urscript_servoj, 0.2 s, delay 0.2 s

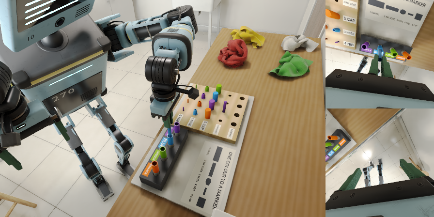R joints 150 42 -89 104 -65 103 -115, 461 -196 290, 0 0 -100, 0 -100 0, 110. L joints 141 30 -99 92 105 -90 85, 542 144 180, 1 2 -100, 41 -91 -1, 10. Torso joints 337. Base. Camera 910 -143 702, -58 42 -70, 66 75 -9
servoj([2.6158, 0.7359, -1.5569, 1.8167, -1.1283, 1.8053, -2.0049]) # right
rq_move(0) # right
servoj([2.4552, 0.5273, -1.7351, 1.6092, 1.8364, -1.5758, 1.4770]) # left
rq_move(233) # left
set_torso([0.337])
set_base([0.000, 0.000, 0.0000])

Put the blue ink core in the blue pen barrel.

servoj([2.3974, 0.5343, -1.7867, 1.6438, 1.7810, -1.4907, 1.4948]) # left
rq_move(255) # left
